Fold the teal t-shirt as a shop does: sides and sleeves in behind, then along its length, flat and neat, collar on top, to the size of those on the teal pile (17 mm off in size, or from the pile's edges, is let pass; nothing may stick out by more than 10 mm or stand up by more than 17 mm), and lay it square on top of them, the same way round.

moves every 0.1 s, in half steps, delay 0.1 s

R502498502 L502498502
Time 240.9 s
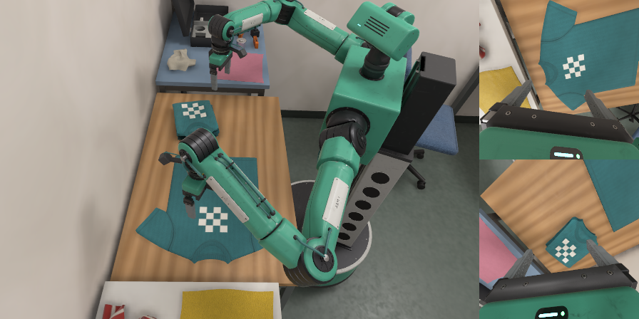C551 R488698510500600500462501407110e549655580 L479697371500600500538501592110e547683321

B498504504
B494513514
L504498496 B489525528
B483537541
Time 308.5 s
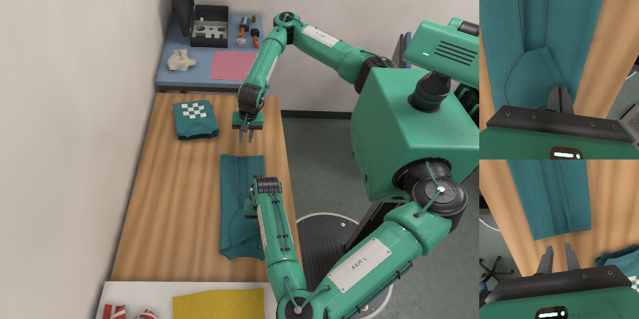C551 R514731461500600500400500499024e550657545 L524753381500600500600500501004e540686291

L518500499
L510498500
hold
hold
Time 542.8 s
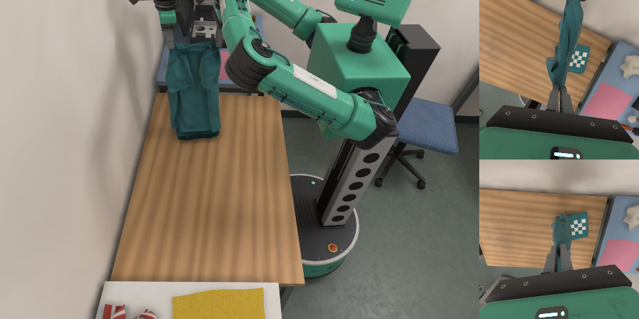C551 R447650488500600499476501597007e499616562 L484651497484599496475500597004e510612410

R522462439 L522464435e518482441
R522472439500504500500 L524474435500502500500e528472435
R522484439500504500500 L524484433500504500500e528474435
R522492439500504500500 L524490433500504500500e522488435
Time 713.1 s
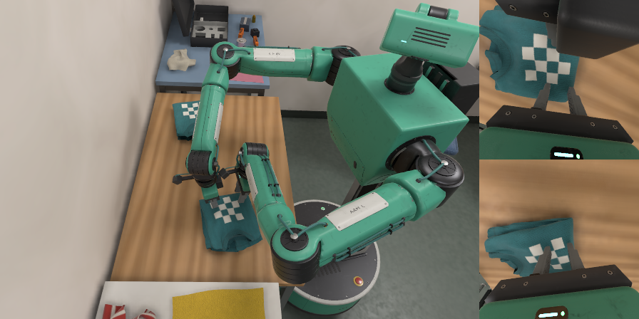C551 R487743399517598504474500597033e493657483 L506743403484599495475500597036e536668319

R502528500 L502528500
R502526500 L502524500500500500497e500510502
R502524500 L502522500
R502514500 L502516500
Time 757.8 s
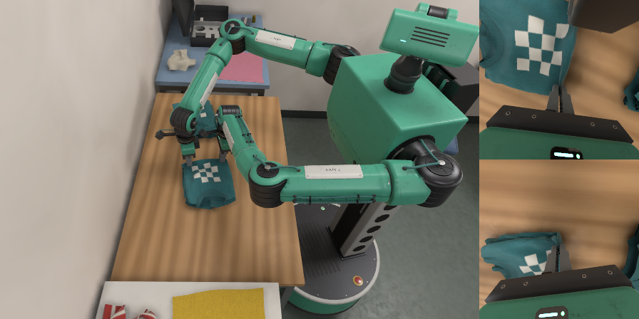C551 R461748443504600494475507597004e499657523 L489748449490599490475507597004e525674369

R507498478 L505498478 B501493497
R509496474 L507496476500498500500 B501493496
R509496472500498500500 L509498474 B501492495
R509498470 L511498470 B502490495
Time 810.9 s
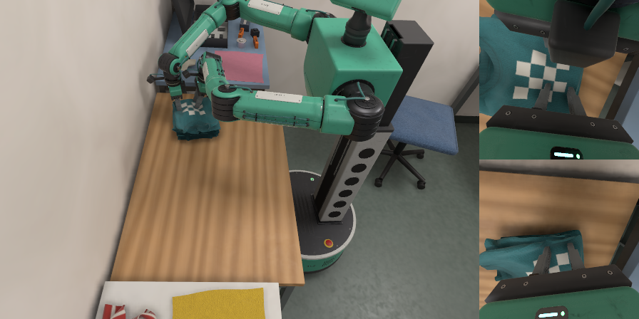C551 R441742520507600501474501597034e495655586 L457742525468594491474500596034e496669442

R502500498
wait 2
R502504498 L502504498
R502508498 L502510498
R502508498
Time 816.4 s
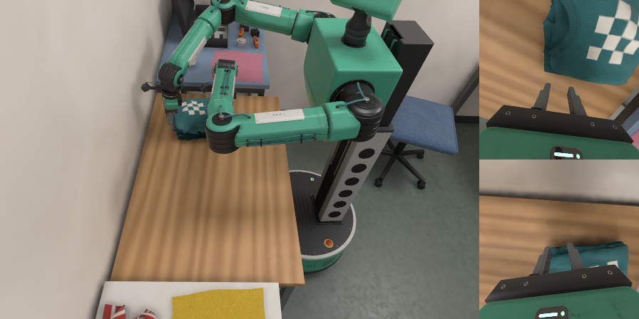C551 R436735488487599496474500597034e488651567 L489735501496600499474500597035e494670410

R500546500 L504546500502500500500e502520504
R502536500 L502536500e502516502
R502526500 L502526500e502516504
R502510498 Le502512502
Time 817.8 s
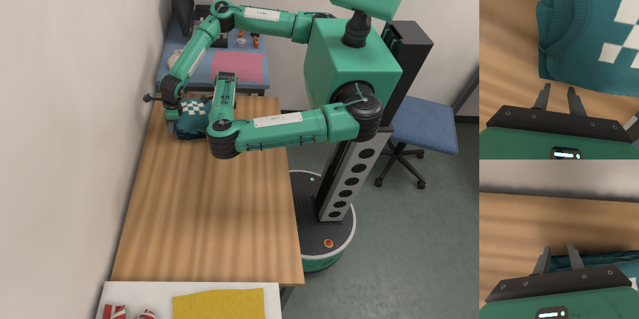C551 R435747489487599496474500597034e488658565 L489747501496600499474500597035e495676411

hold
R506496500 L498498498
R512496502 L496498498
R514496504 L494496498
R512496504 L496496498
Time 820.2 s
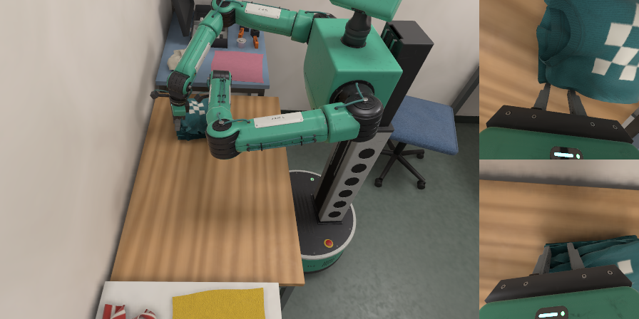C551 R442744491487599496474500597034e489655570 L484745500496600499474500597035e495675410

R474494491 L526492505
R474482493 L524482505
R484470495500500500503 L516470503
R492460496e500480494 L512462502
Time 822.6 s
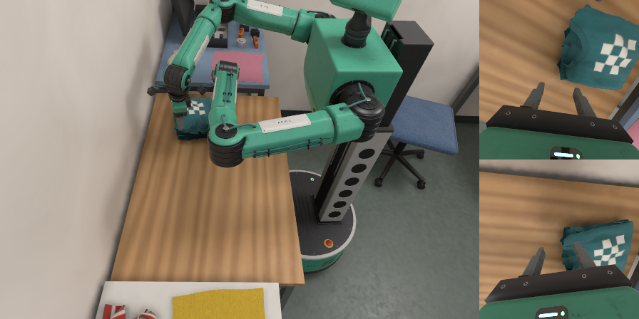C551 R449724477495600506474493596060e488644557 L485724487488599504474493596059e497664393

hold
hold
R507498538500500498494 L485500539498500504495
R515500578498500496488 L469500577494500506489e481494587
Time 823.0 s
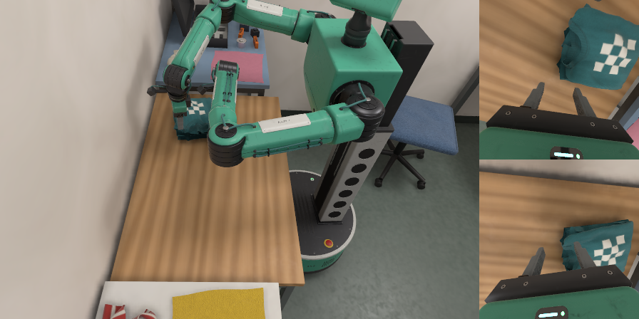C551 R449724477495600506474493596060e488644556 L485724488488599504474493596059e497664394

R515502598498502494500 L465502597494500508500e482494603
R515504592498502494494 L467502591494498508494e487492598
R515506576500500494500e518506563 L471506575494498508500
R512502566500500494494e518500555 L470502563496500508494
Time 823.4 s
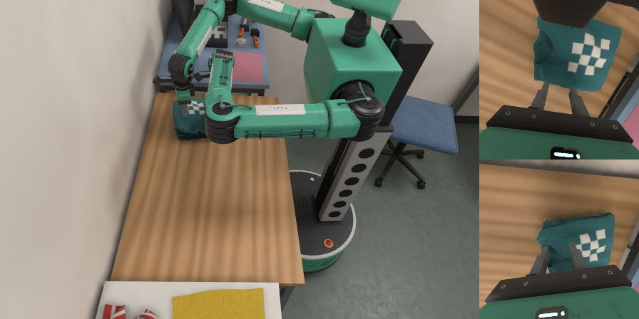C551 R452725496499600504474496597042e491644572 L478725507484599500474496596042e494662413

R510504556498500494500e516500545 L476506555496500508500
R510510550498500494495e516510543 L480510549496500508494
R507510542 L483510541496500508500
R509512532500500496494 L485512531496500508495
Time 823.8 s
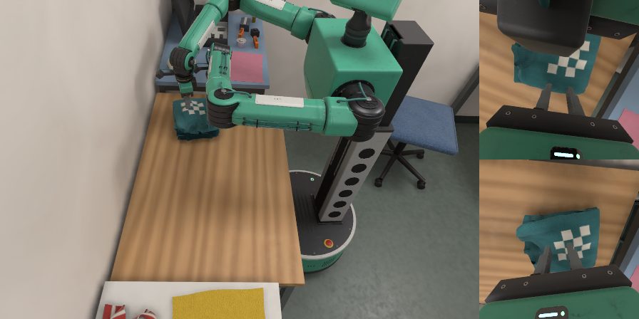C551 R454727508503600502474498597031e495644583 L472727518478598496474498597030e494662428

R509514520500500494500 L491516518496500508500
R506518510498500494500 L494518510496500508500
R502534504 L498532504
R502548500500500498500 L502546502
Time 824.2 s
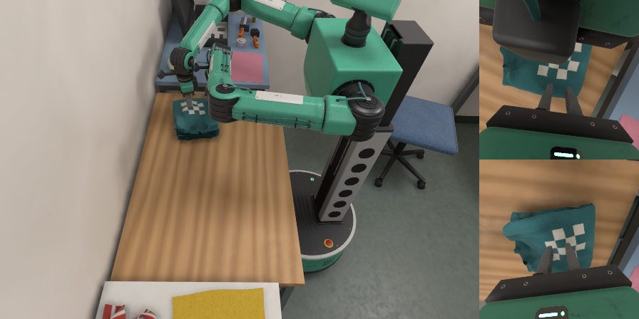C551 R455731512506600501474500597025e496647587 L470731522474596493474500597025e495663435

R502546500 L502546498
R502534498 L502534498500500500500
R502526498 L502524498
R504520498 L504520498
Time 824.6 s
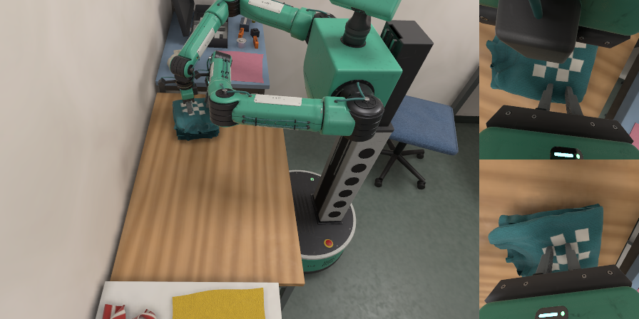C551 R455740512507600501474501597025e495652587 L470740522473596493474500597025e495668436

R502516498 L502516498
R502514500 L500512498
R502512500
hold
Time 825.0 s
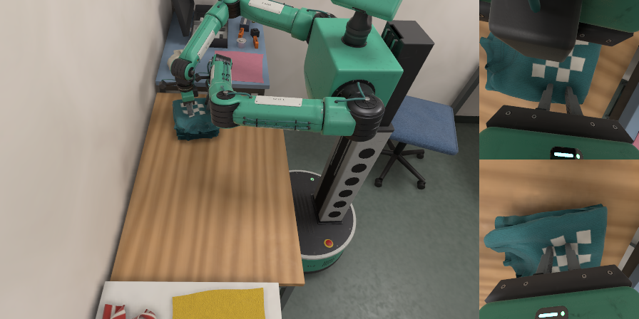C551 R455742512507600501474501597025e495653586 L470743522473596493474500597025e495670437

hold
hold
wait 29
R502484500 L502480498
R502460500500500500505 L502454498500500500505e496470500
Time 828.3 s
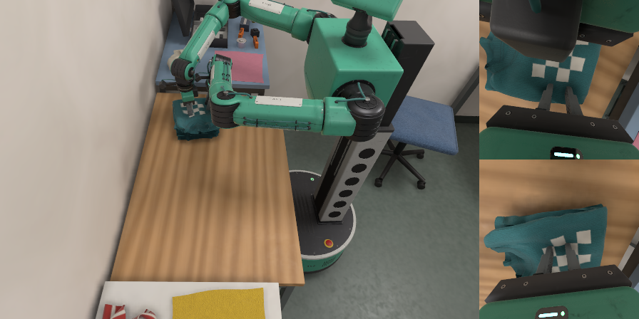C551 R455742512507600501474501597025e495654586 L470743522473596493474500597025e495671437

R502448496500500502500e504472504 L502444498500500498500
R502448492502500504510e502470498 L508448494502500494513
R495452482502500504500e495474484 L513456482504500492500
R489462472502500504510 L517462469506500490510
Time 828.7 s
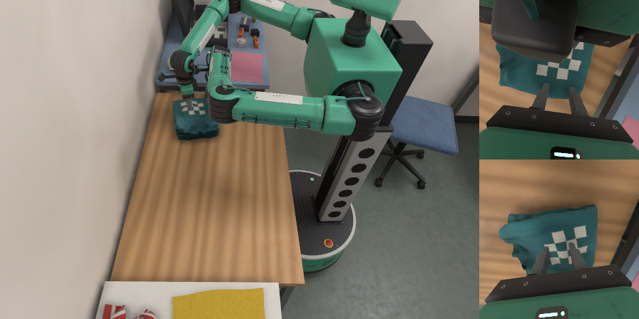C551 R454732511505600502474500597040e496648587 L471732522476597494474500597040e495664435

R481466459502500506500 L523466457508500488500
R476472449500500506510 L530470447508500486510
R472476439500500506500 L536478437506500486500
R472482439502500506500 L536484435504500488500
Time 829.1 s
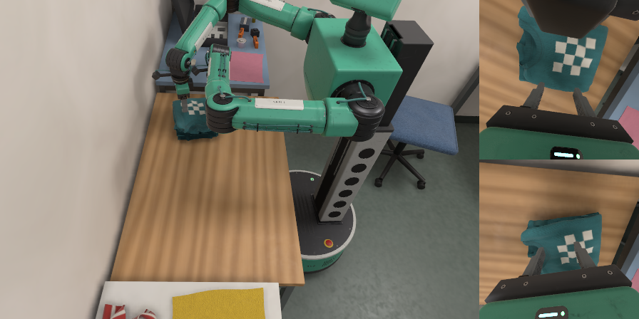C551 R450726503502600502474498597060e493645580 L476726513485599499474497597060e493663424

R482490457 L524492455504500492500
R495498482500500502500
R500500500 L504500500
hold
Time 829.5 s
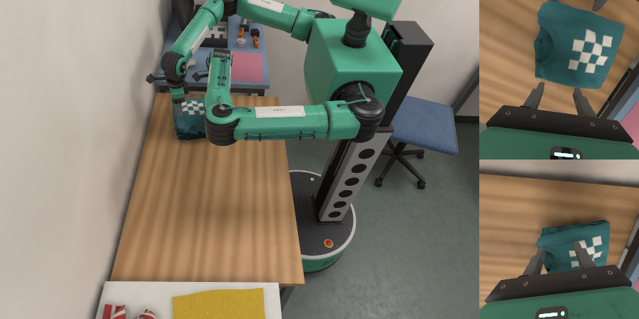C551 R446724495499600503474497597060e491644572 L479724505489599501474496596060e494664413

R502498502
hold
L500498496
hold
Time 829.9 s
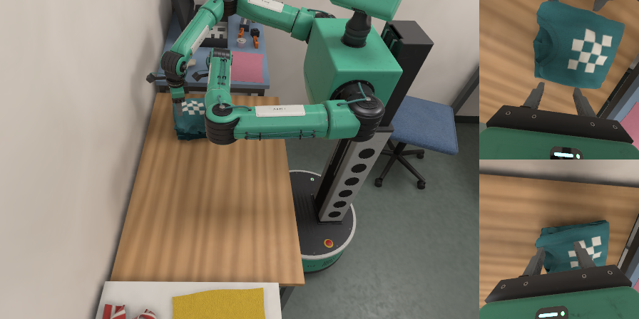C551 R446724496499600503474497597060e491645572 L479725505489599501474496596060e494663414

hold
hold
L504498490500506504500
L505498482498512506503
L505496472498518508500
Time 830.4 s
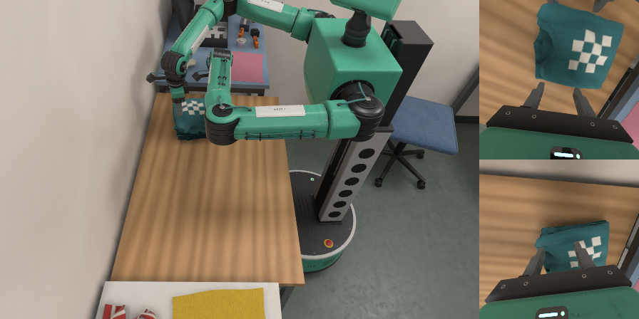C551 R446724496499600503474497597060e491645572 L479724504488599501477496597062e494663413

L507496466498522510500
L505496460498526512500
L505496460498528514504
L505496462498530514500e506482456
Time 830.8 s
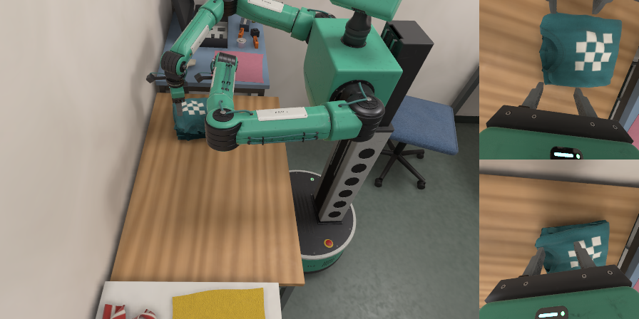C551 R446724496499600503474497597060e491645572 L480724498481598502491496600063e494662406

L503496464498530514500e508482456
L499496466498530514500
L497498468498528514504
L495498470500528514500
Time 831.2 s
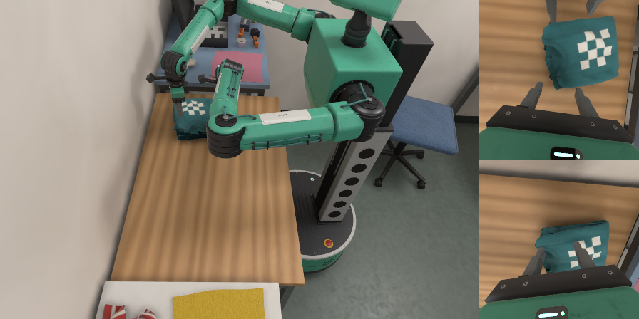C551 R446724496499600503474497597060e491645572 L480723490471595507515498599071e496658396

L491498474502528514503
L491498478506528514500
L491500480508528514503
L489502480510526514500
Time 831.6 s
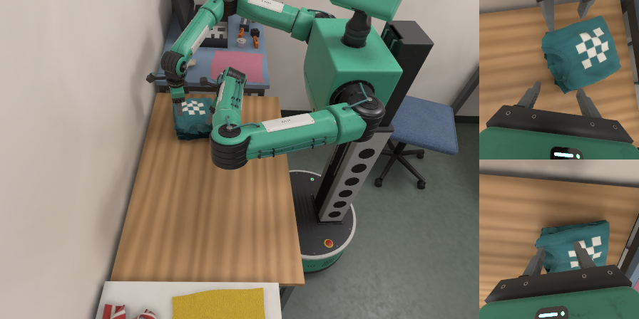C551 R446724496499600503474497597060e491645572 L478723485463592516535498594077e499658387

L489502482511526516503
L489502484511528516500
L489504484511528516503e526510449
L489504484510526514500
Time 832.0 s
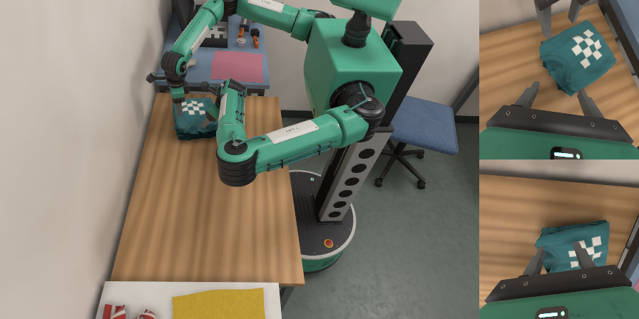C551 R446724495499600503474497597060e491645572 L475724481458586530553497585083e504661376

L491504484512526514503
L492506486512528514500
L492506488511528516503
L492506488511526516500
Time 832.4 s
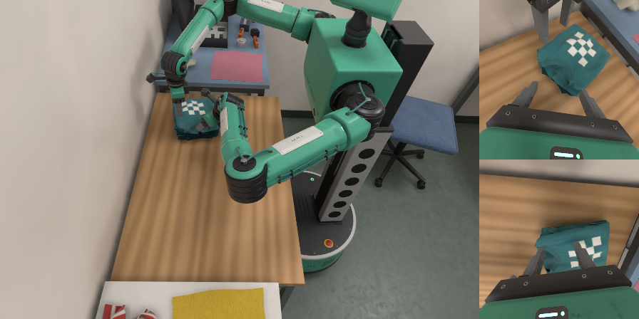C551 R446724495499600503474497597060e491645572 L473725478457579543567496574086e510663365

L492506490513526516500
L492506490512526514500
L494506492514526512505
L494506494516526509500e517490477
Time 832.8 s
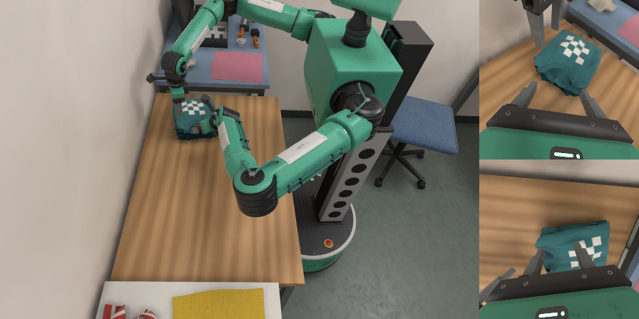C551 R446724495499600503474497597060e491645572 L470727475459570559582499558094e516666357

L494508494518526509503
L494508496518526509500
L496512496518524507500
L492510496518522507500
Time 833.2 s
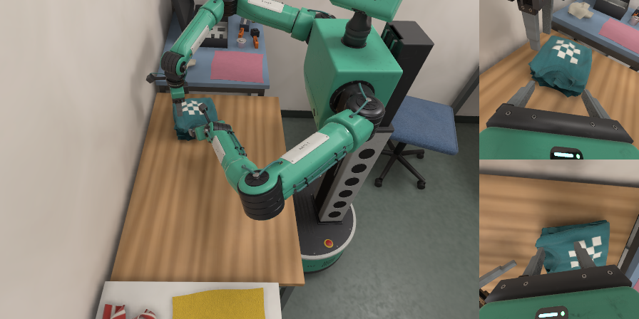C551 R446724495499600503474497597060e491645572 L469729474466560573590499543097e518663354

L490510494516520507503e453376574
L490506492512516508500e462406567
L500506496508512504500e477454543
L504502498504506502500
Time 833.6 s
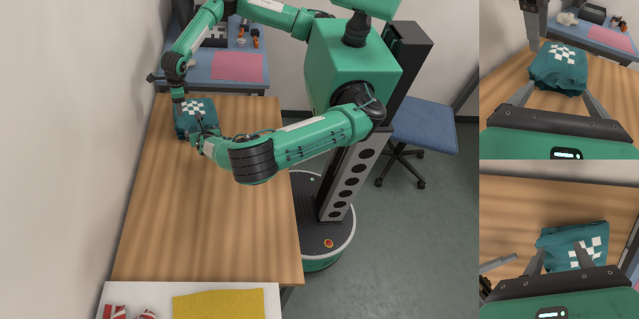C551 R446724496499600503474497597060e491645572 L467731473475549583596500529100e512644364

hold
hold
hold
hold
L502500502
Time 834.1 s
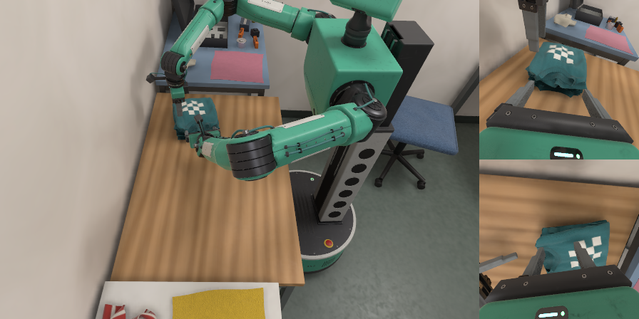C551 R446724495499600503474497597060e491645572 L467731473477547585596500526100e511642366

L502500504
L502500506
hold
hold
hold
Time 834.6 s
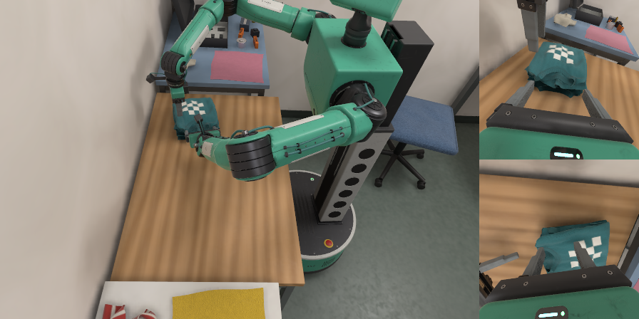C551 R446724495499600503474497597060e491645572 L467732474477547585596500526100e511643366

R493504478498500502492
R486512456496500502484
R486520450496500502500
R487524458496500502492
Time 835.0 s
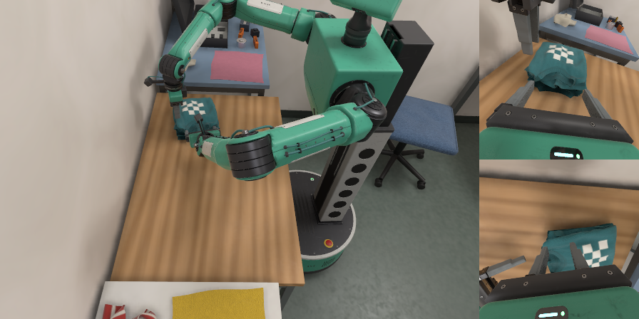C551 R444726490499600502474498597044e490646569 L467732474477547585596500526100e511643366

R491526472496500504500
R495530482496500504500
R500534494
R502538500
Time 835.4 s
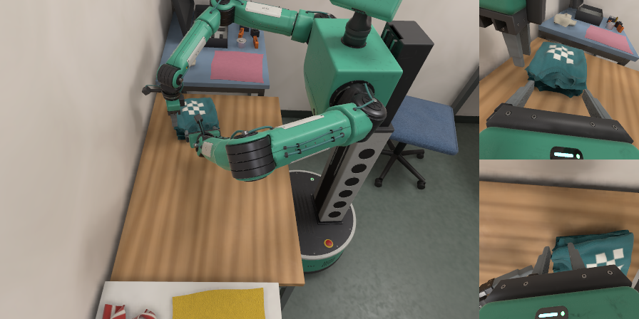C551 R442732484497600499474500597036e488650563 L467732474477547585596500526100e511643366

R502534502
R500524500
R502518500
R504520502
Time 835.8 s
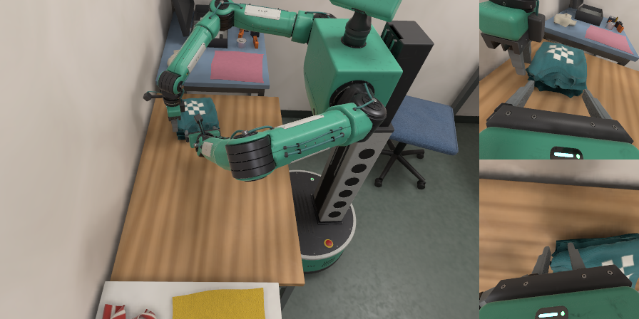C551 R442739484496600499474500597036e487654562 L467732474477547585596500526100e511643366

R502520502
R502516502
R502508500
R502502500
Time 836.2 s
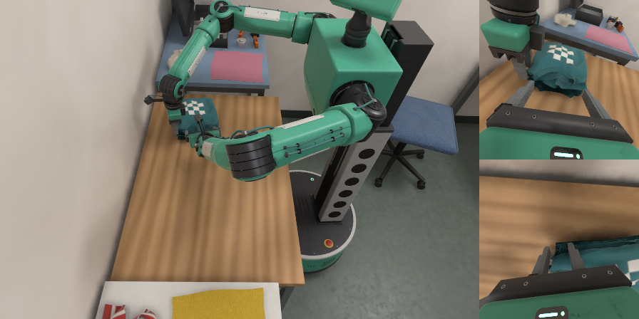C551 R442743484497600499474500597036e487657562 L467732474477547585596500526100e511643366

hold
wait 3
R502500506508500502492
R500502508514500504484e497490474
R498500508512500504500
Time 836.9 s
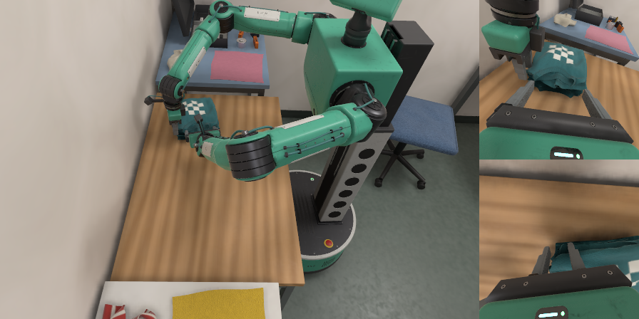C551 R442743484496600501474498597028e487657561 L467732474477547585596500526100e511643366

R498498510508500502491
R500498512
R500498512500500500497
R500498510498500500500
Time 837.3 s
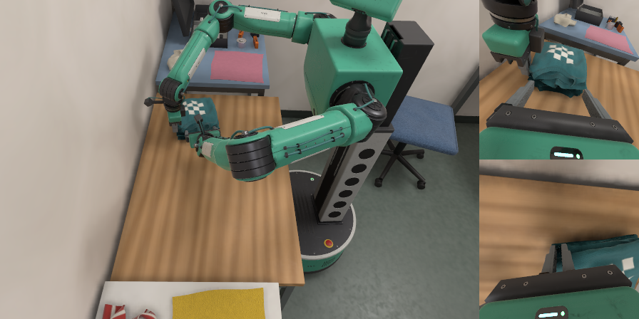C551 R442744486495600508474491596011e487655558 L467732474477547585596500526100e511643366

R500498508496500500495
R500498506496500500500
R502498504496500498500
hold
